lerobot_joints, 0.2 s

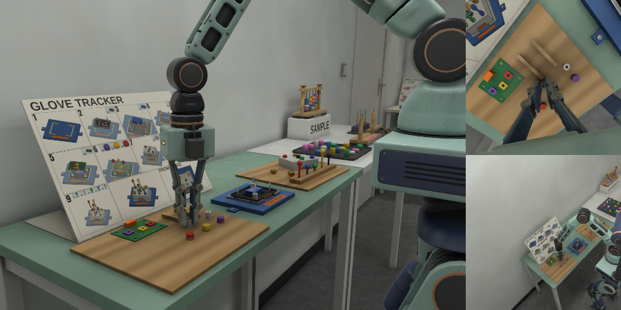R joints -12 44 23 109 -31 32 86, 437 233 856, 1 0 -100, -51 -86 -1, 12. Torso joints 405. Base. Camera -53 812 1147, 54 -82 -22, -83 -55 1
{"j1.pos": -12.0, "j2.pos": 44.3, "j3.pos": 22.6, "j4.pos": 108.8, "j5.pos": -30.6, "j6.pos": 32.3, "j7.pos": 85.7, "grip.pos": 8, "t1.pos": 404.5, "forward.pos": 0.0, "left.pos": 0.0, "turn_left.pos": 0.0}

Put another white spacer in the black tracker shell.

{"j1.pos": -11.3, "j2.pos": 43.1, "j3.pos": 23.3, "j4.pos": 109.2, "j5.pos": -30.1, "j6.pos": 33.2, "j7.pos": 84.9, "grip.pos": 0, "t1.pos": 404.5, "forward.pos": 0.0, "left.pos": -0.1, "turn_left.pos": 0.0}
